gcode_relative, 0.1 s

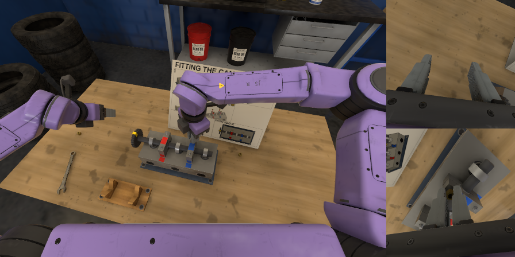R 390 -1 157, 0 0 -100, -82 -57 0, 12. L 480 331 176, 62 0 -79, 0 -100 0, 61. Base. Head 0 56. Camera 121 1 609, 56 0 -83, 0 -100 0

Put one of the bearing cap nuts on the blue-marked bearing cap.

T1 G91 G1 X0.1 Y-0.4 Z0.0 A0.0 B0.0 C-11.6 S0.0
